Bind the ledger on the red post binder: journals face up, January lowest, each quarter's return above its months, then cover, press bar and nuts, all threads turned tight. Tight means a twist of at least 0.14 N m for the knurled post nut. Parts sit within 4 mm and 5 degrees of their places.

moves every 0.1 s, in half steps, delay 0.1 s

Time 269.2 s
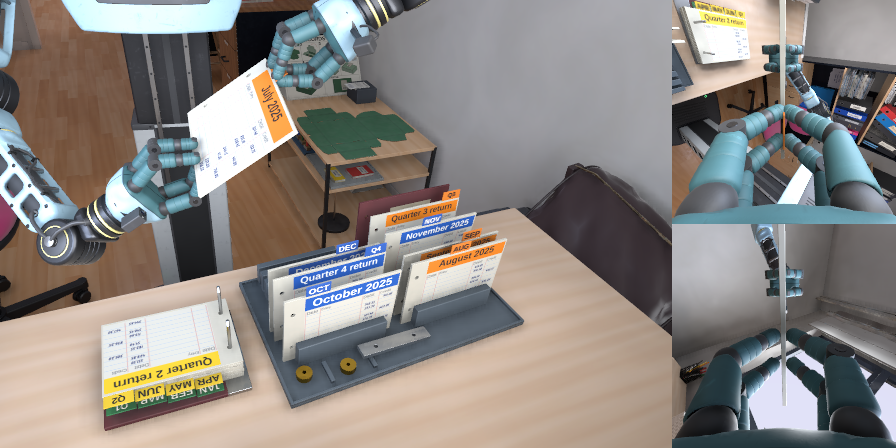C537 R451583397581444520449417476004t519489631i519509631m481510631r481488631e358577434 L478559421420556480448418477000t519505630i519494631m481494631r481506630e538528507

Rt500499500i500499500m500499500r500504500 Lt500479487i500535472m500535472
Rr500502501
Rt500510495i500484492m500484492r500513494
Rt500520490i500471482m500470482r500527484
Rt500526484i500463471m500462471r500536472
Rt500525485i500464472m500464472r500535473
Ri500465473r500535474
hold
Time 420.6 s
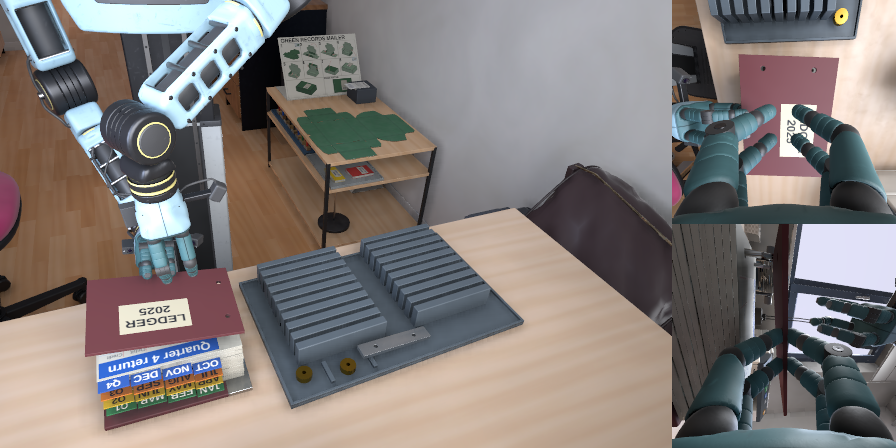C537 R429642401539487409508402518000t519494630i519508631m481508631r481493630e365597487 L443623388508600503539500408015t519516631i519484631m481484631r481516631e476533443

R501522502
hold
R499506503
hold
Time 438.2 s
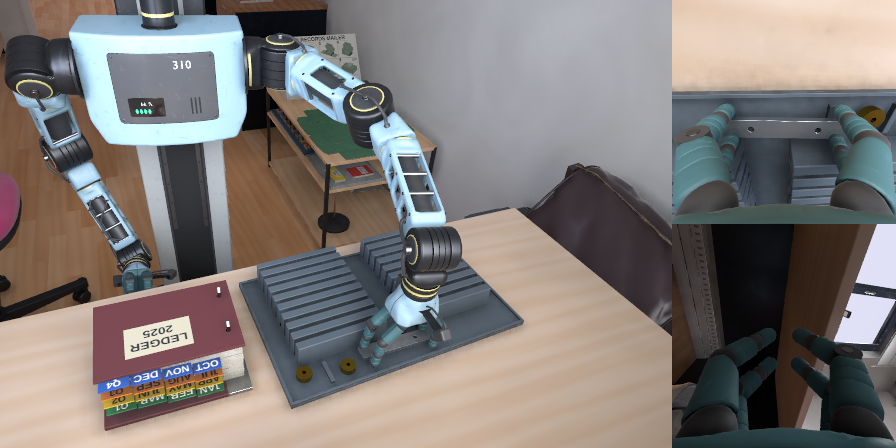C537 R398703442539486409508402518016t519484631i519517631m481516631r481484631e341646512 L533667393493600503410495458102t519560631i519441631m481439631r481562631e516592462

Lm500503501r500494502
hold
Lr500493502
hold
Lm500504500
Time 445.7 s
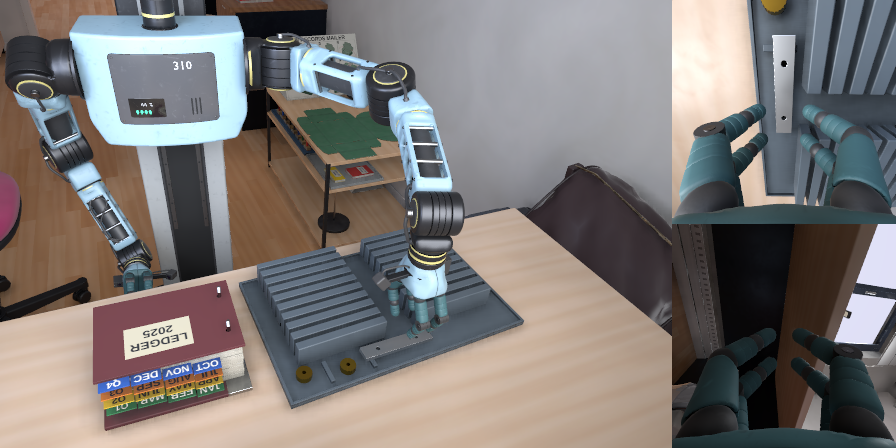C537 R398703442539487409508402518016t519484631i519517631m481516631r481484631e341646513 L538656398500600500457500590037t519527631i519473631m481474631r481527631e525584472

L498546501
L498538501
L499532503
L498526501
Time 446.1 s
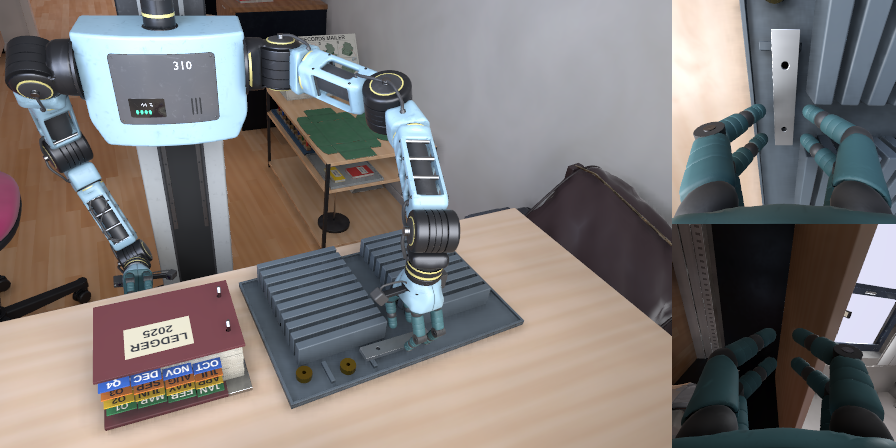C537 R398703442539487409508402518016t519484631i519517631m481516631r481484631e341646513 L538664398500600501456499590037t519527631i519473631m481474631r481527631e524588470

L498522501
L498516501
hold
hold
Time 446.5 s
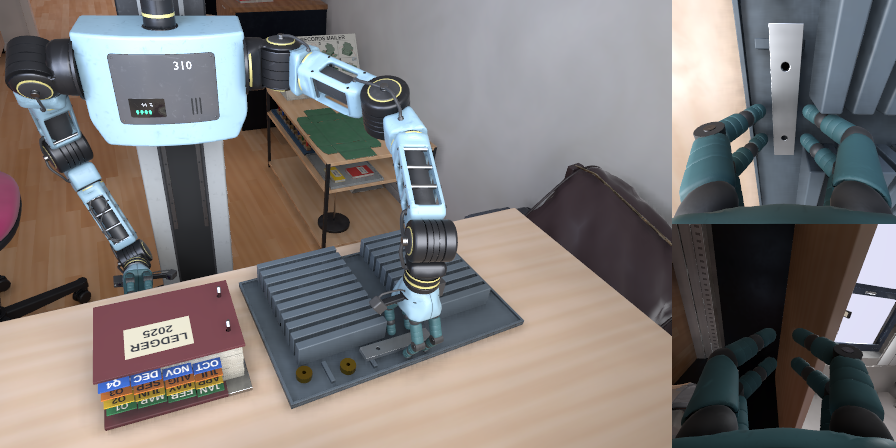C537 R398703442539487409508402518016t519484631i519517631m481516631r481484631e341646513 L538668398500600500456500590037t519527631i519473631m481474631r481527631e523590469

hold
L498500501
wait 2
Lm500499500
Lt500495500i500505500m500505500r500495500
hold
Lt500495500i500505500m500505500r500495500
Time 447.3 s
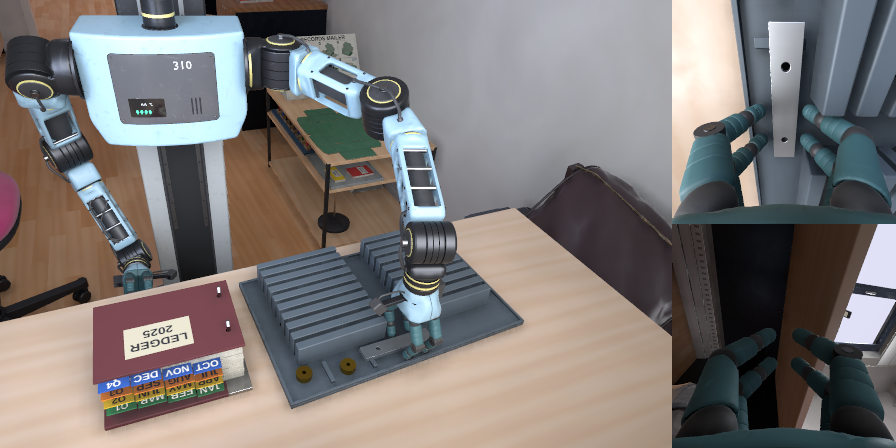C537 R398703442539487409508402518016t519484631i519517631m481516631r481484631e341646513 L538669397500600500456500590036t519526631i519474631m481474631r481527631e523590469

Lt500495500i500505500m500505500r500495500
Lt500495500i500505500m500505500r500495500
Lt500495500i500505500m500505500r500495500
Lt500501500i500502500m500502500r500495500
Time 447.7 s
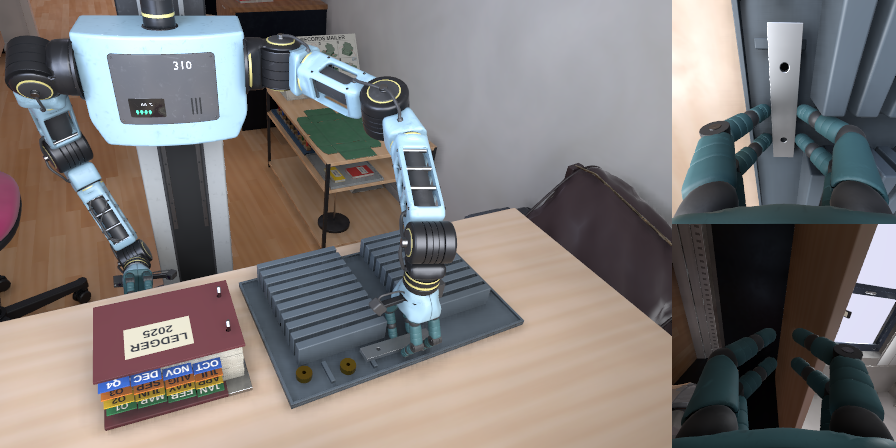C537 R398703442539487409508402518016t519484631i519517631m481516631r481484631e341646513 L538669397500600500456500590024t519520631i519479631m481479631r481520631e523590469

Lt500495498i500508497m500508497r500492497
Lt500486494i500522491m500521491r500480491
L499500503t500478490i500532483m500532483r500469483
Lt500478490i500534482m500534482r500467482
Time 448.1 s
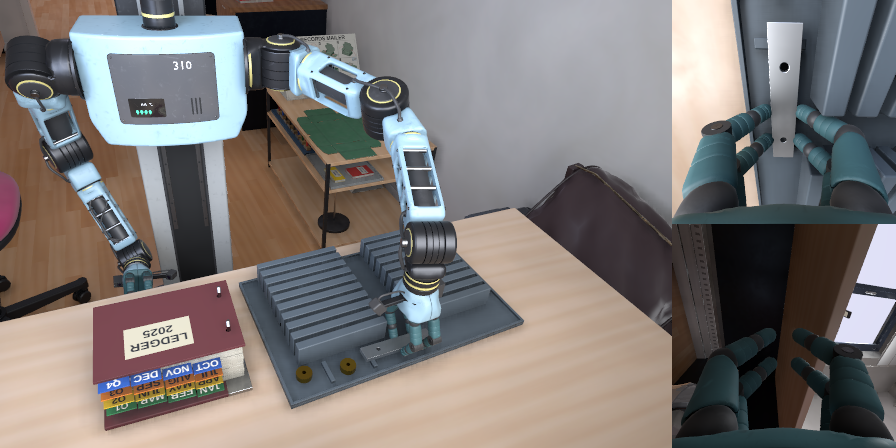C537 R398703442539487409508402518016t519484631i519517631m481516631r481484631e341646513 L538669397500600500456500590021t519518630i519481631m481481631r481518631e523590469

hold
Li500533482
L498500501
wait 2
L498490501
L498478501
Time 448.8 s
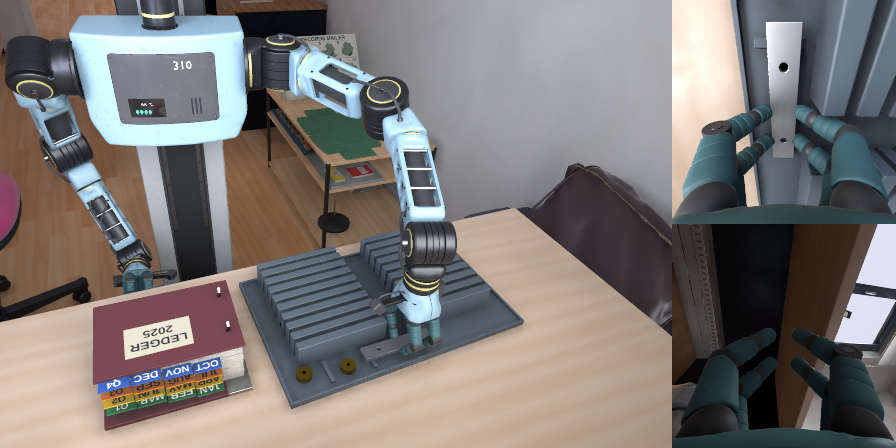C537 R398703442539487409508402518016t519484631i519517631m481516631r481484631e341646513 L538669398500600500456500590019t519517630i519482631m481482631r481517630e523590469

L498452501
L497428504
L497402504
L492390502500498500500
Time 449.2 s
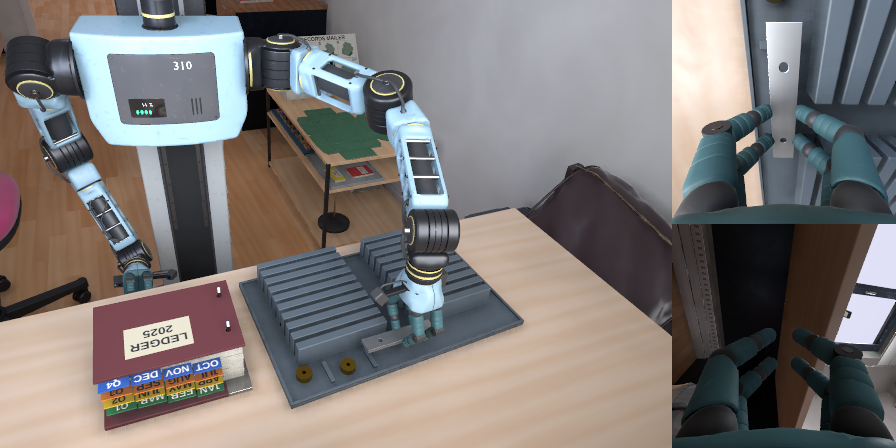C537 R398703442539487409508402518016t519484631i519517631m481516631r481484631e341646513 L538661398500600500456500590019t519517630i519482631m481482631r481517630e524588470

L472386502500486500500
L443390501502470499500
L402408502503446501500
L365430504503426501500e492456497
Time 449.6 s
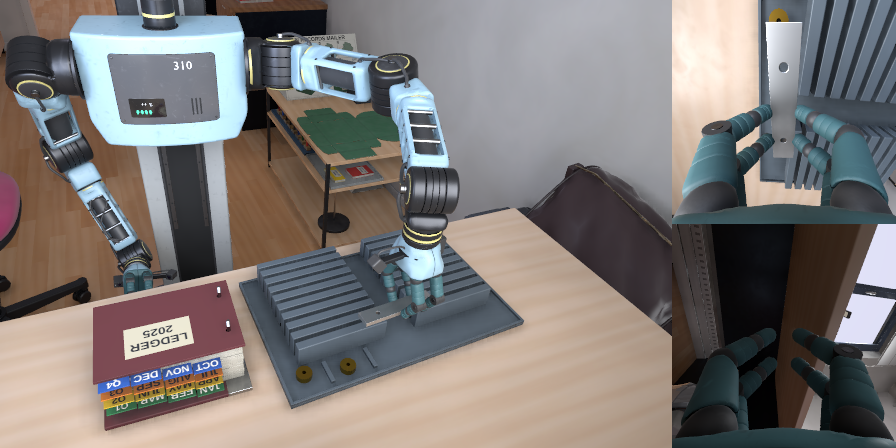C537 R398703442539487409508402518016t519484631i519517631m481516631r481484631e341646513 L533643398500600500448500585019t519517630i519482631m481482631r481517630e526580473

L337458506504410500500e483460488
L322478507504402500500
L316492508504398500500
L313498507504396500500
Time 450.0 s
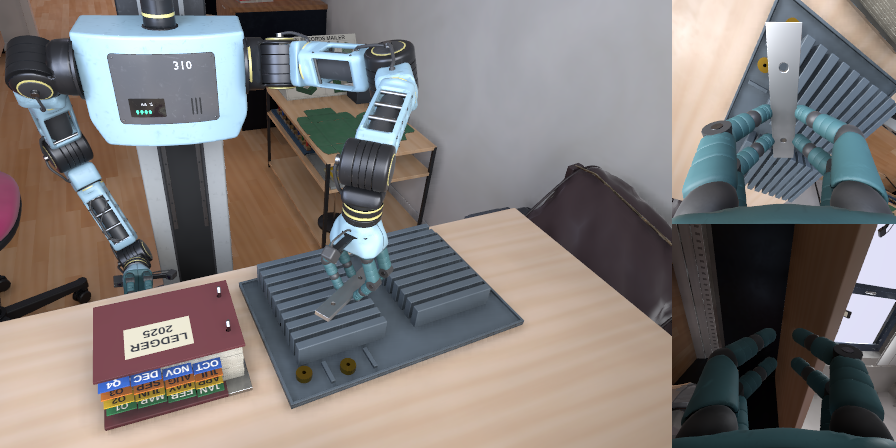C537 R398703442539487409508402518016t519484631i519517631m481516631r481484631e341646513 L507636398500600502414499550019t519517630i519482631m481482631r481517630e524573472

L313500507504396500500
L317502507504398500500e435480442
L333512506504408500500e431484444
L357520506503422501500
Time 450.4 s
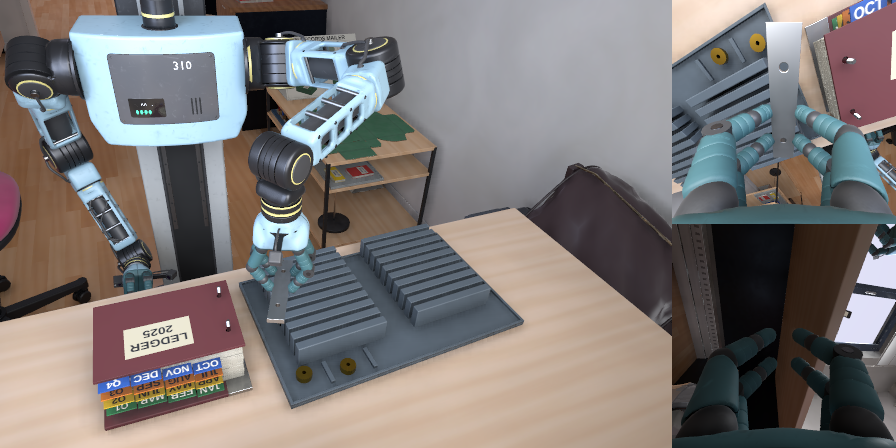C537 R398703442539487409508402518016t519484631i519517631m481516631r481484631e341646513 L477636399499600504400500495019t519517630i519482631m481482631r481517630e516570464

L399520506503444501500
L436514504501466502500
L469506504500482500500
hold
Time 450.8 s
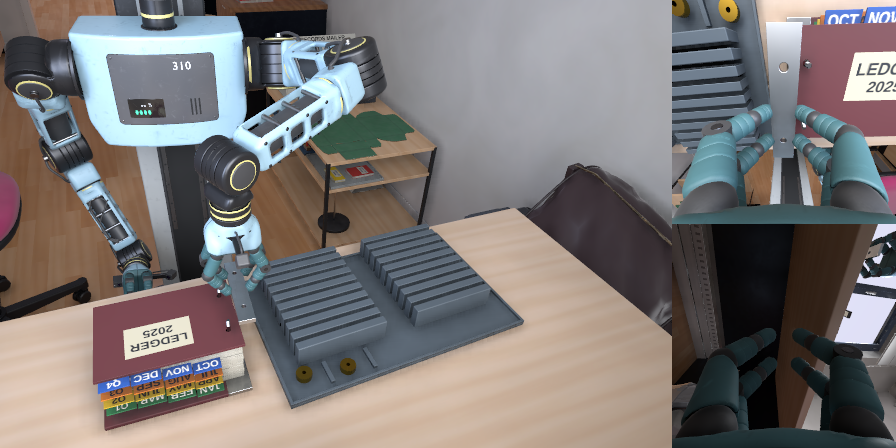C537 R398703442539487409508402518016t519484631i519517631m481516631r481484631e341646513 L461639399498600505406500465019t519517630i519482631m481482631r481517630e507569457

hold
hold
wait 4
L488498497
L476500491
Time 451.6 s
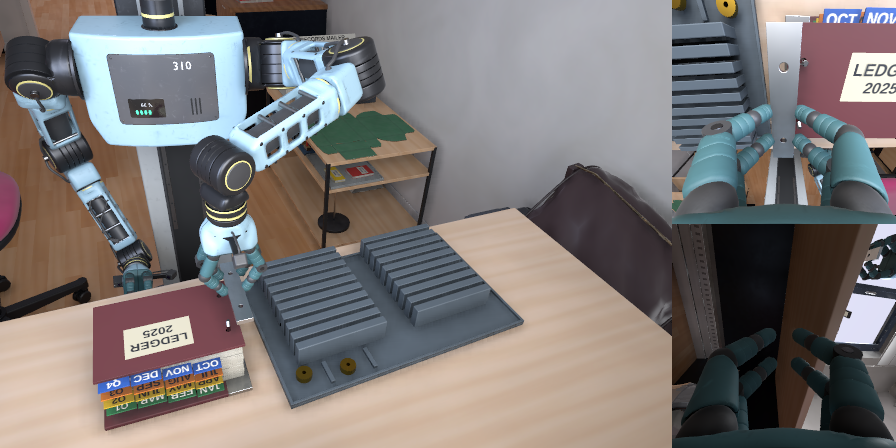C537 R398703442539487409508402518016t519484631i519517631m481516631r481484631e341646513 L460640399498600505407500463019t519517630i519482631m481482631r481517630e506569456

L471506490
L472514491
L481514493
L490512498
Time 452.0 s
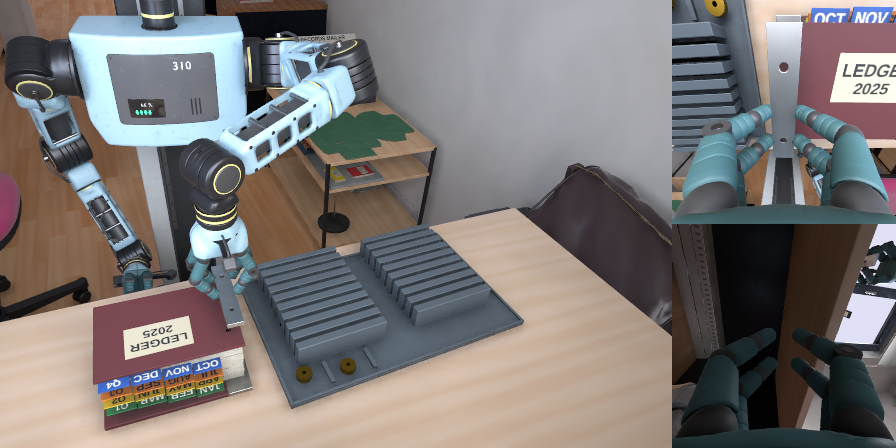C537 R398703442539487409508402518016t519484631i519517631m481516631r481484631e341646513 L457641397499600505407500463019t519517630i519482631m481482631r481517630e503570454

L496510500
L499510503
L499512503
L501512502
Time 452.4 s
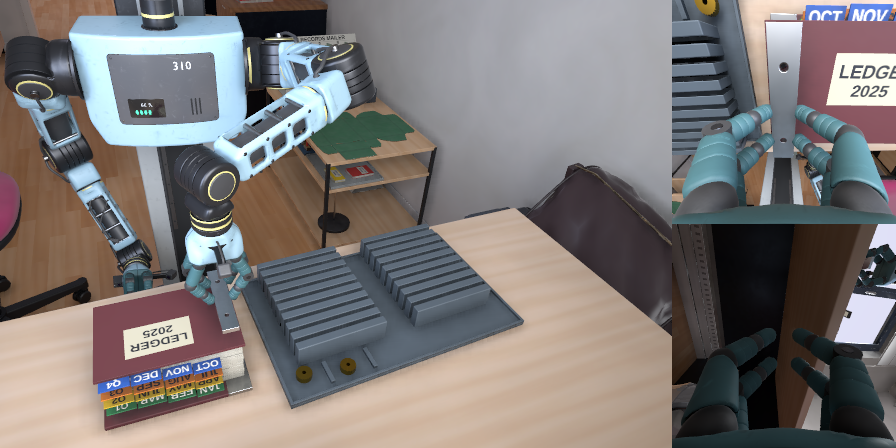C537 R398703442539487409508402518016t519484631i519517631m481516631r481484631e341646513 L455643397498600505407500463019t519517630i519482631m481482631r481517630e502571453

hold
hold
hold
hold
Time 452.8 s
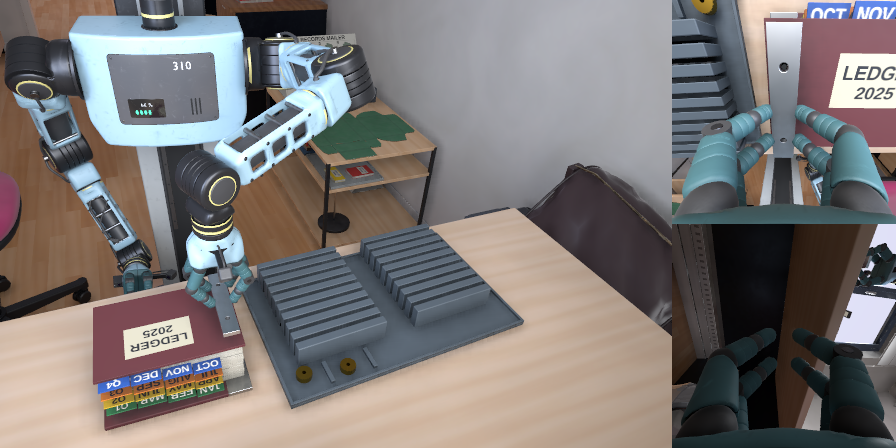C537 R398703442539487409508402518016t519484631i519517631m481516631r481484631e341646513 L455645397498600505407500463019t519517630i519482631m481482631r481517630e502572453

hold
L499506503
L499512503
L499518503
L498522501
hold
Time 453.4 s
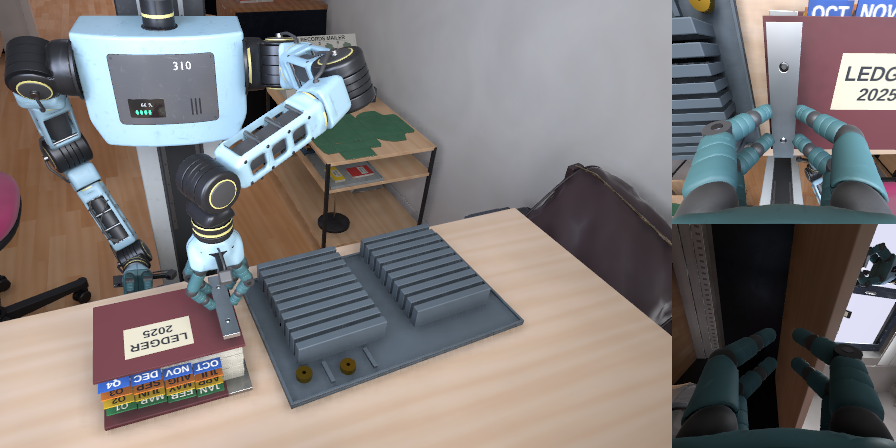C537 R398703442539487409508402518016t519484631i519517631m481516631r481484631e341646513 L455646397498600505407500463019t519517630i519482631m481482631r481517630e502573453

L501510502t500480491m500533481
hold
hold
L500498500
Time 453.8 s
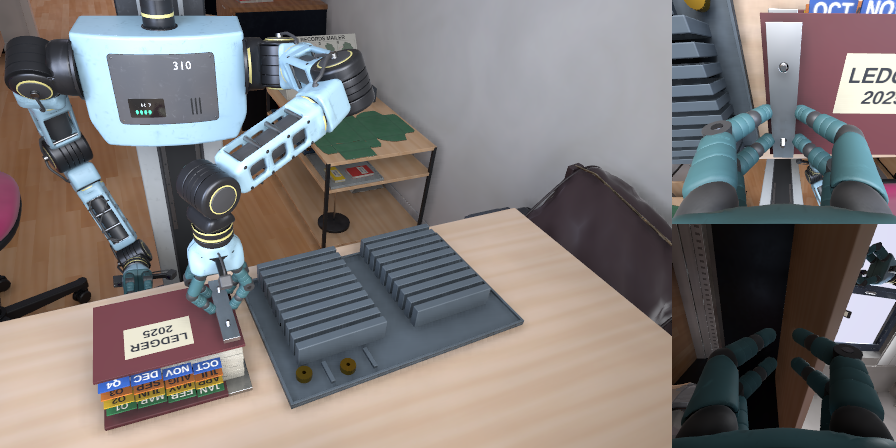C537 R398703442539487409508402518016t519484631i519517631m481516631r481484631e341646513 L455648397498600504407500463019t519517630i519482631m481482631r481517630e502574453

hold
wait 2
L499500503t500483493i500529485m500529485r500472486
Lt500493498i500513496m500513496r500488496
Lt500501500i500499500m500499500r500501500
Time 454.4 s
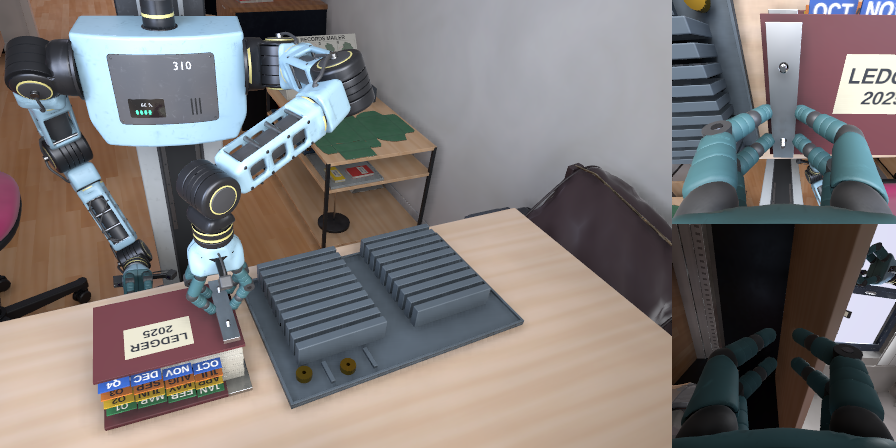C537 R398703442539487409508402518016t519484631i519517631m481516631r481484631e341646513 L455648397498600505407500463019t519517630i519482631m481482631r481517630e502574453

Lt500503500i500497500m500497500r500503500
Lt500505500i500496500m500496500r500504500
hold
hold
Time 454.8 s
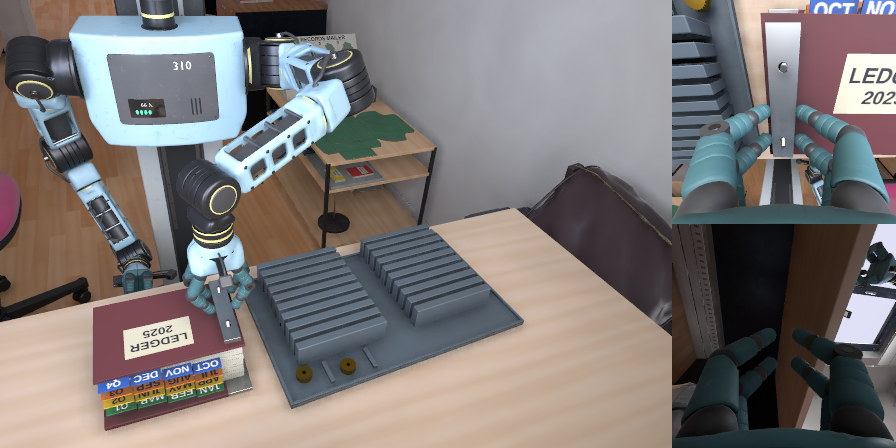C537 R398703442539487409508402518016t519484631i519517631m481516631r481484631e341646513 L455648397498600505407500463025t519520630i519478631m481478631r481520631e502574453

hold
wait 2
L499498503t500502501
L499474503
L501444502
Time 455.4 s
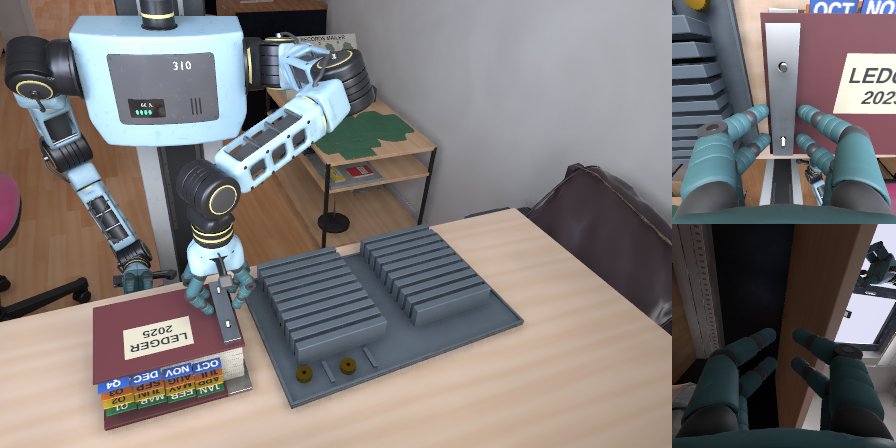C537 R398703442539487409508402518016t519484631i519517631m481516631r481484631e341646513 L455648397498600505407500463029t519522630i519476631m481477631r481522631e502574453

L504430498500494500500m500499500r500502500
L507438497500486500500t500501500i500499500
L521458488498462501500r500502500
L535478477496436500500m500499500r500502500
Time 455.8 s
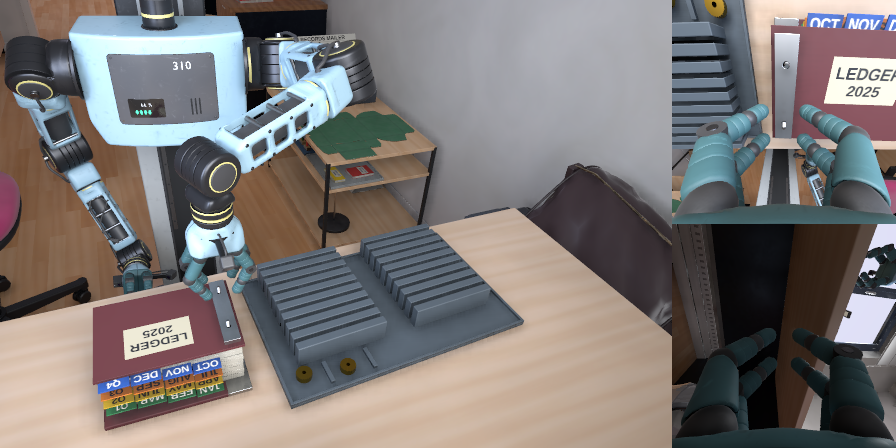C537 R398703442539487409508402518016t519484631i519517631m481516631r481484631e341646513 L456638396498600504409500458031t519524631i519476631m481476631r481524631e502570454

L553490466496406500500i500499500
L564496458496386502500t500501500
L571498453495372503500e510496506
L572500451495366504500e508498507
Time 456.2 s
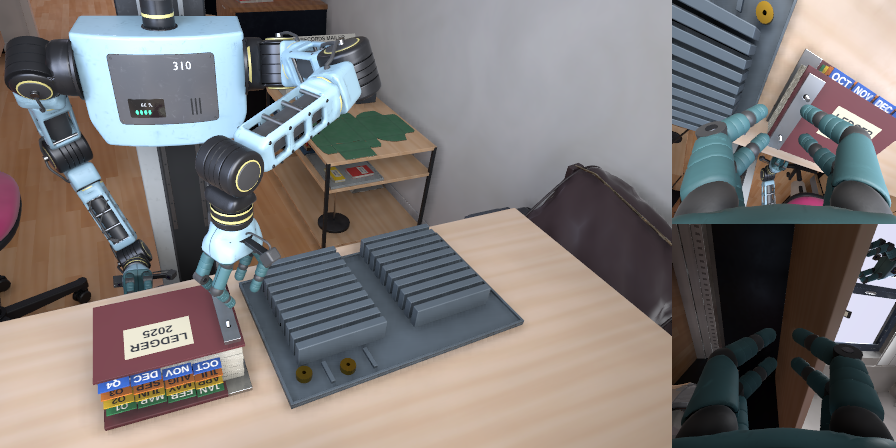C537 R398703442539487409508402518016t519484631i519517631m481516631r481484631e341646513 L465636391496600501442498418033t519525631i519475631m481475631r481525631e504569455

L574498450496364506500e504498503
L575500449495362509500e503502501
L576508451495362509500
L574520451496364511500
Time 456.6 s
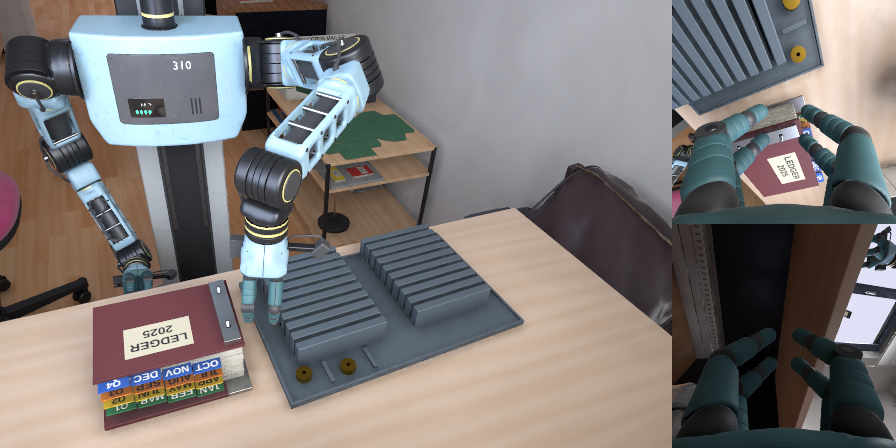C537 R398703442539487409508402518016t519484631i519517631m481516631r481484631e341646513 L477637382494600495516496401033t519525631i519475631m481475631r481525631e505569456

L567544455499376512500
L559566461499392512500
L542568471500422509500
L525554484498450505500
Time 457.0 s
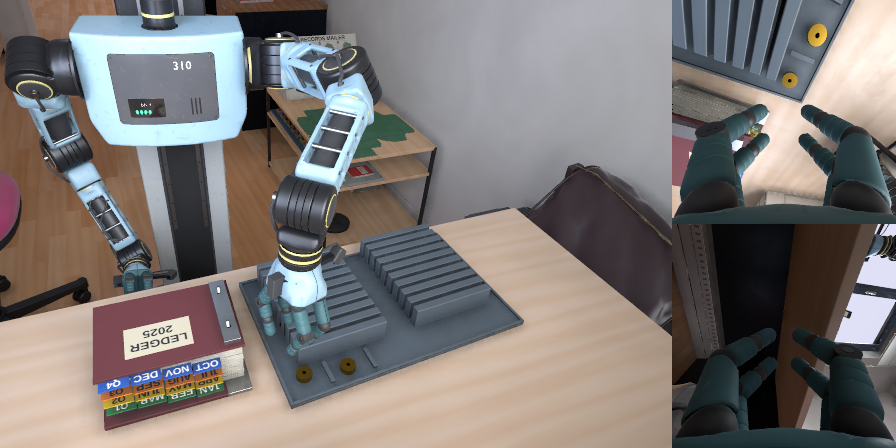C537 R398703442539487409508402518016t519484631i519517631m481516631r481484631e341646513 L488644374492599490575499434033t519525631i519475631m481475631r481525631e505573454

L513530494
hold
L501504502
hold
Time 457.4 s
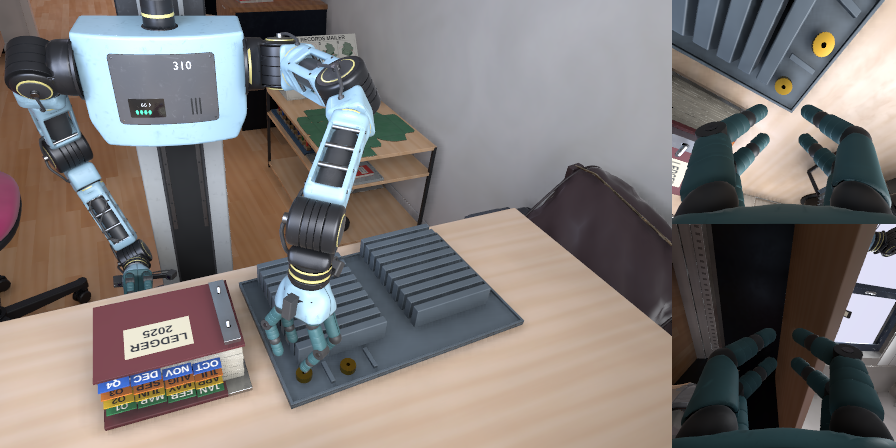C537 R398703442539487409508402518016t519484631i519517631m481516631r481484631e341646513 L490650373492599488584500446033t519525631i519475631m481475631r481525631e504577453

hold
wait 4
L498504501500498500500
L499514503
L497530504
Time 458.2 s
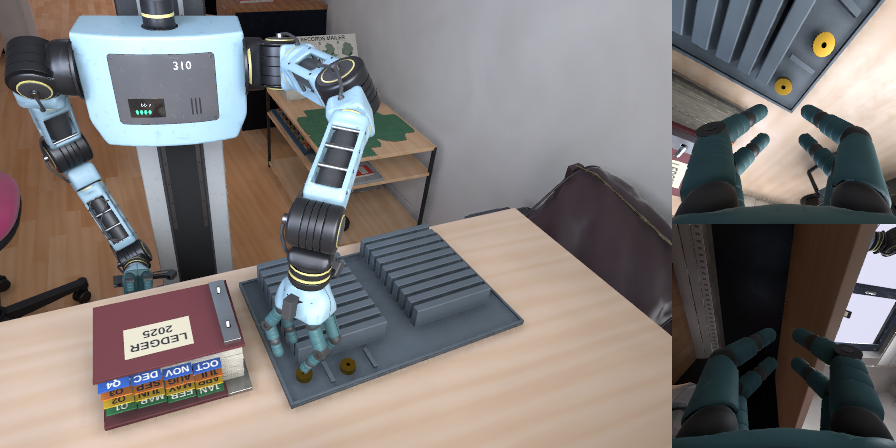C537 R398703442539487409508402518016t519484631i519517631m481516631r481484631e341646513 L490650373493599488584500446033t519525631i519475631m481475631r481525631e504577453

L497544504
L499558503
L499564503
L498564501
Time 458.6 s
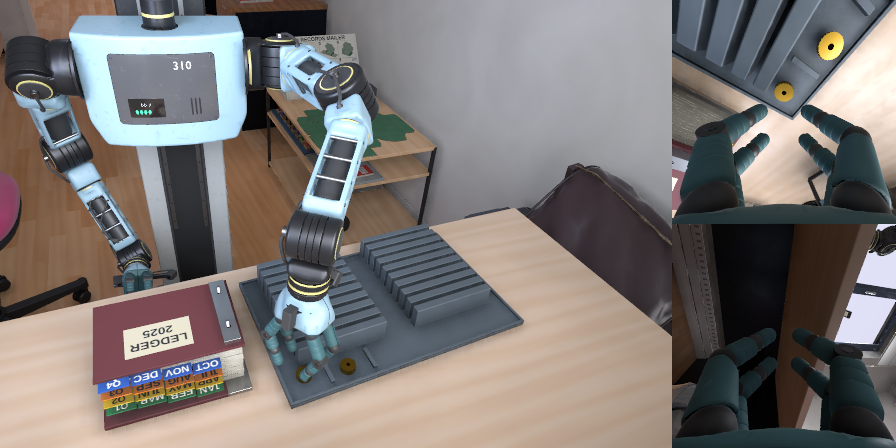C537 R398703442539487409508402518016t519484631i519517631m481516631r481484631e341646513 L490656373493599488585500447033t519525631i519475631m481475631r481525631e504581452

L498556501
L499542503
L501526502
hold
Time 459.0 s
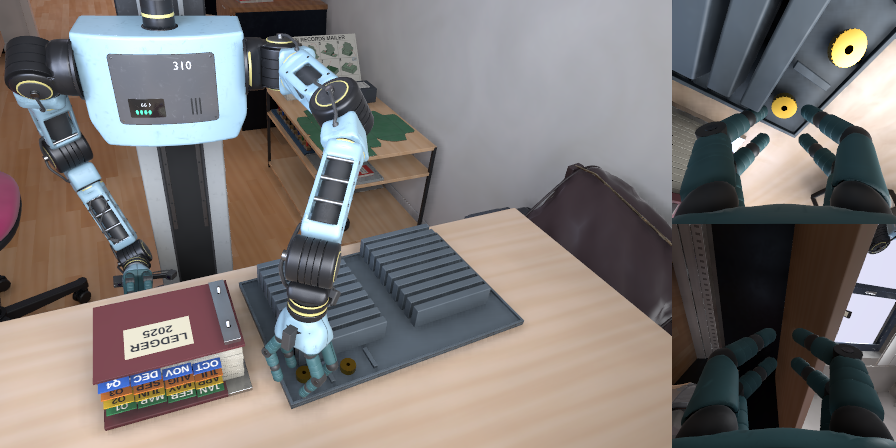C537 R398703442539487409508402518016t519484631i519517631m481516631r481484631e341646513 L490666373492599488585500447033t519525631i519475631m481475631r481525631e502586451

hold
hold
hold
Lt500489500i500512500m500512500r500489500
hold
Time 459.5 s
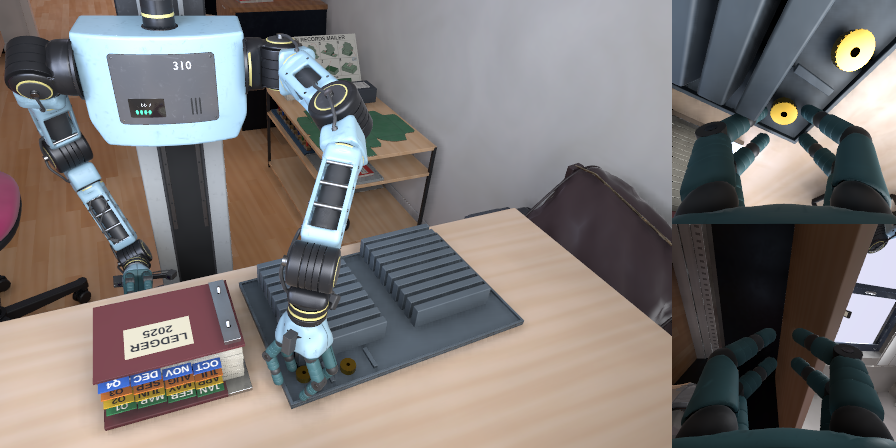C537 R398703442539487409508402518016t519484631i519517631m481516631r481484631e341646513 L490668373493599488585500447033t519525631i519475631m481476631r481525631e502587451

Lt500489500r500489500
Lt500500499i500504498m500502498r500498499
Lt500498498i500508496m500505497r500498498
hold
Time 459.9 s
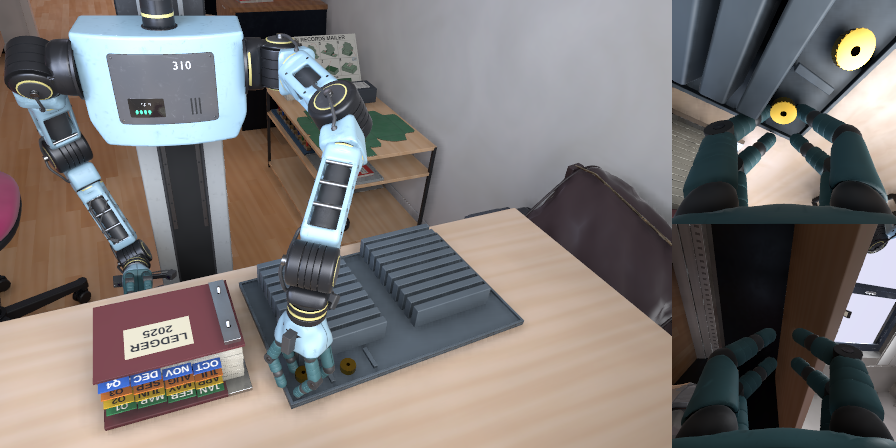C537 R398703442539487409508402518016t519484631i519517631m481516631r481484631e341646513 L490668373493599488585500447023t519519631i519480632m481484631r481515631e502587451

L499488503t500491498i500511497m500508498r500494498
L499470503
L498434501
L498390501i500512497
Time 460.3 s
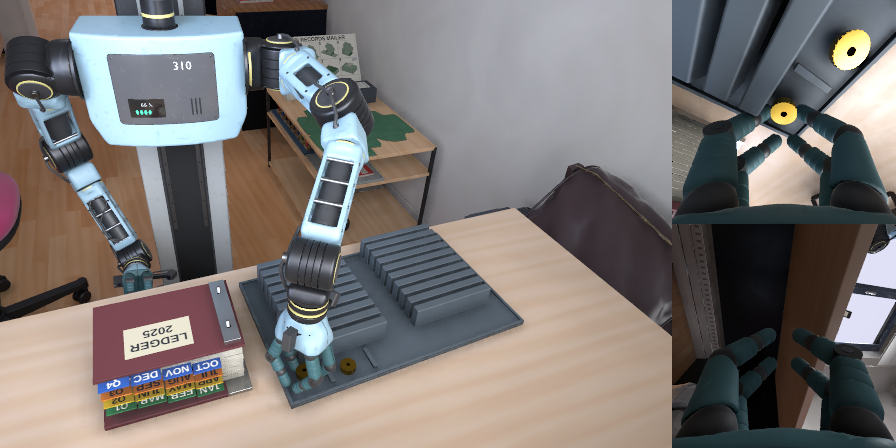C537 R398703442539487409508402518016t519484631i519517631m481516631r481484631e341646513 L490665373493599488585500447021t519518631i519481632m481491629r481511629e502586451

L495362503502488499500
L485354505504472500500e496420511
L472376507506444499500
L460412508506414499500
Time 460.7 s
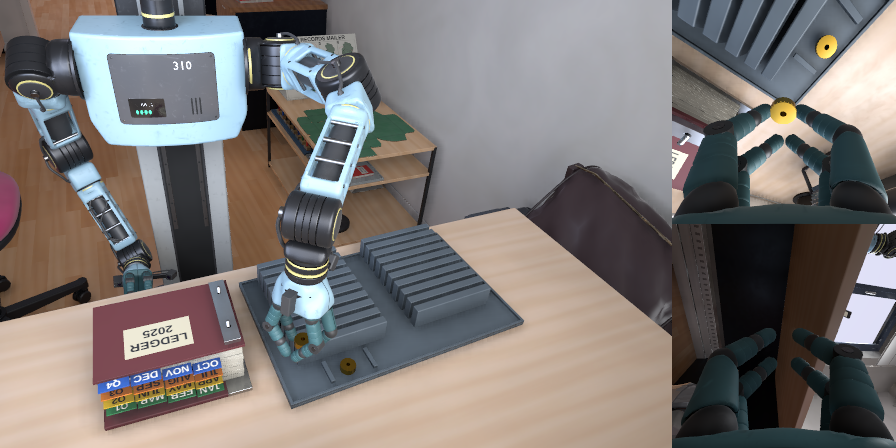C537 R398703442539486409508402518016t519484631i519517631m481516631r481484631e341646513 L489645373494599488589500455021t519518631i519481632m481492628r481509628e504576453

L451450510506390499500
L445476510504374500500e463474487
L441492510502368499500e460484486
L441498510499366498500
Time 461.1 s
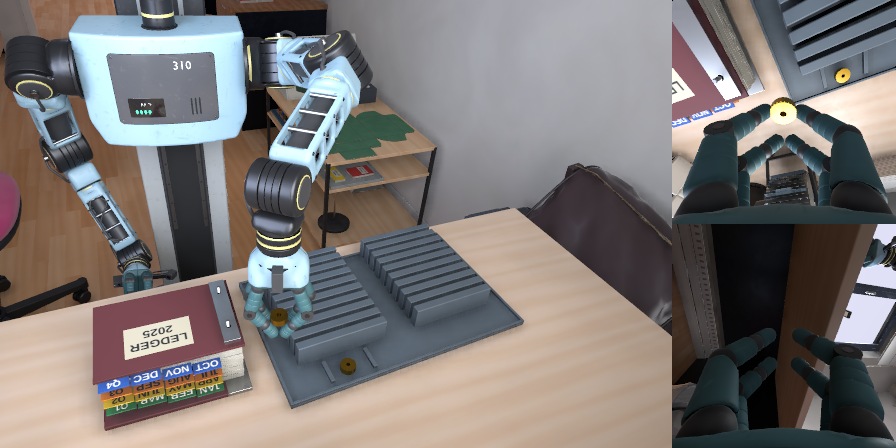C537 R398703442539487409508402518016t519484631i519517631m481516631r481484631e341646513 L481636374501599490599500514021t519518631i519481632m481492628r481509628e499567453

L447500510496378497500
L455500508496396497500
L468500506496424497500
L480500505497454499500
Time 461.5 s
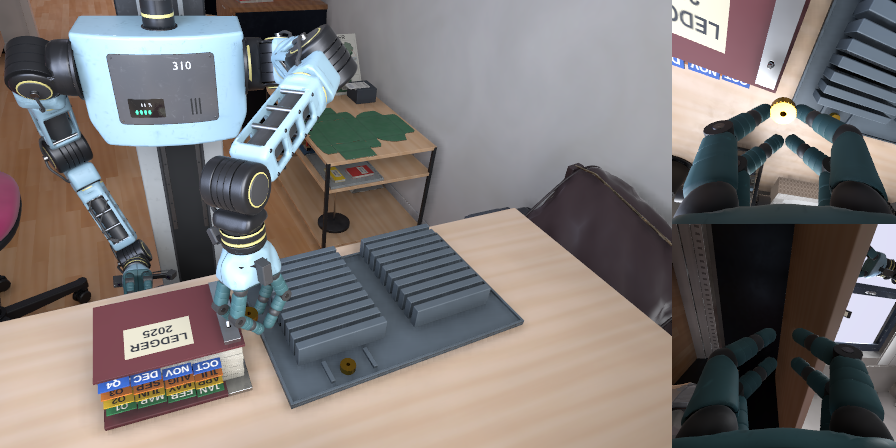C537 R398703442539487409508402518016t519484631i519517631m481516631r481484631e341646513 L473636375509599492569499572021t519518631i519481632m481492628r481509628e492565451

hold
hold
hold
hold
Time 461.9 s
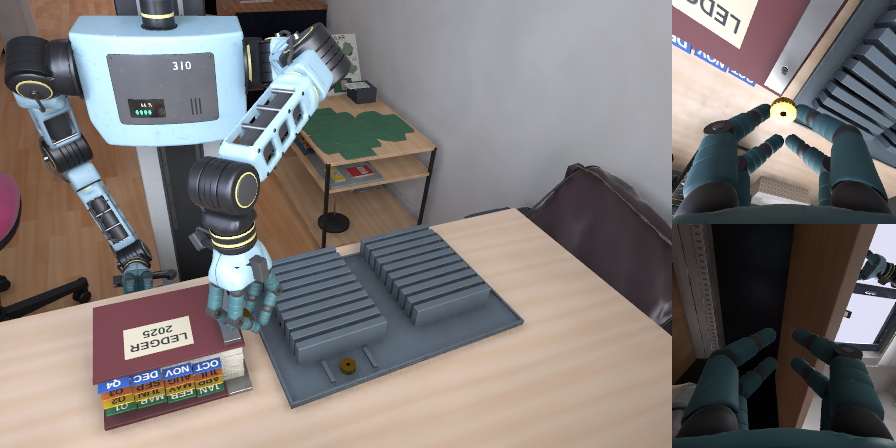C537 R398703442539487409508402518016t519484631i519517631m481516631r481484631e341646513 L471636376511599493558500581021t519518631i519481632m481492628r481509628e490564450

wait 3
L502498504
hold
L502498504
hold
hold
Lt500494498
hold
hold
L491500509499502498500
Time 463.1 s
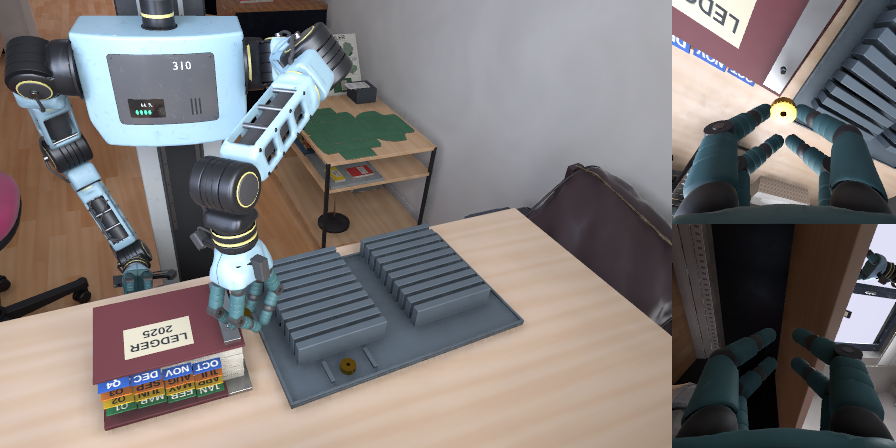C537 R398703442539487409508402518016t519484631i519517631m481516631r481484631e341646513 L472636376511599493558500581021t519518631i519481632m481492628r481509628e490564450

L480502514499506498500
L468512522499512498500
L461522525498516501500
L468524522498514501500
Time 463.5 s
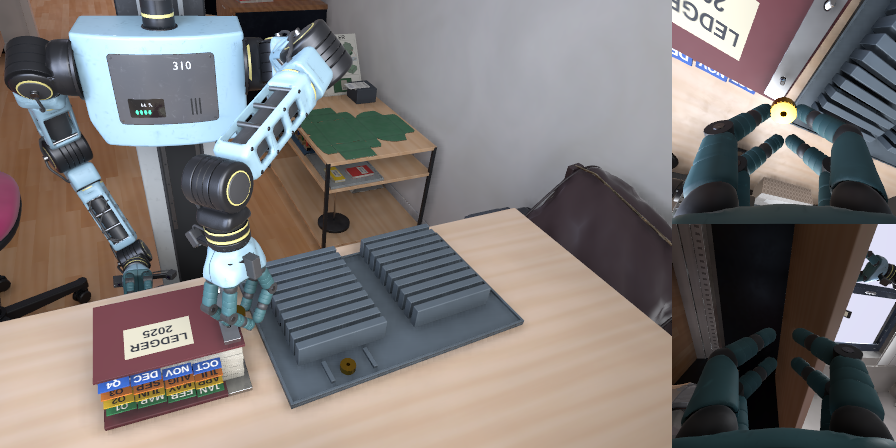C537 R398703442539487409508402518016t519484631i519517631m481516631r481484631e341646513 L468638378511599492561500579021t519518631i519481632m481492628r481509628e490563451

L480518514
L491516509500504500500
L497518504
L499518503
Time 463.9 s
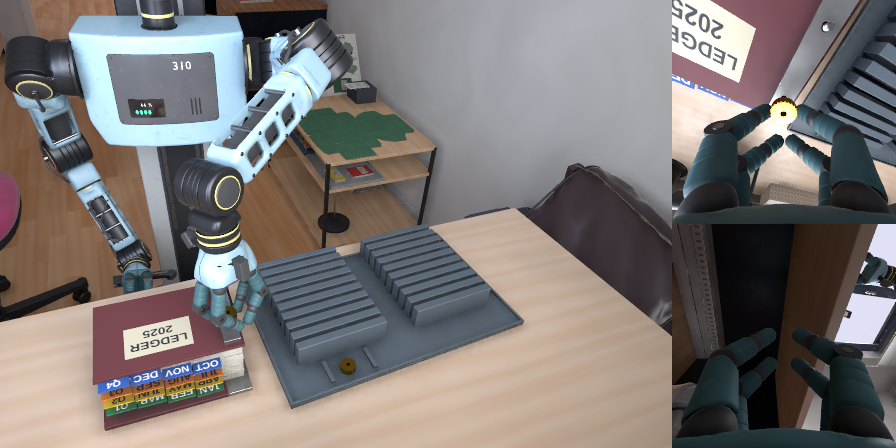C537 R398703442539487409508402518016t519484631i519517631m481516631r481484631e341646513 L465641380511599491565500576021t519518631i519481632m481492628r481509628e491563451

L501516502e494504496
hold
hold
hold
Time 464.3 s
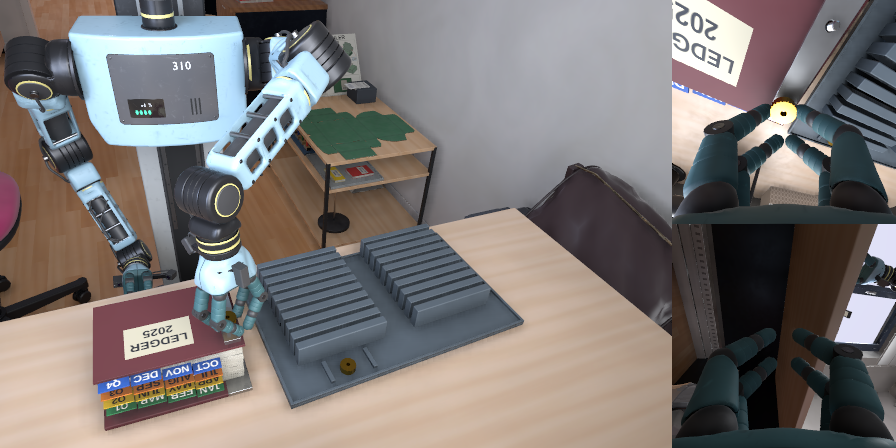C537 R398703442539487409508402518016t519484631i519517631m481516631r481484631e341646513 L465644380511599491565500576021t519518631i519481632m481492628r481509628e490563450

hold
L501500502500508500500
L498500501500522500500
L494502496500558500500
L488502494500594500500
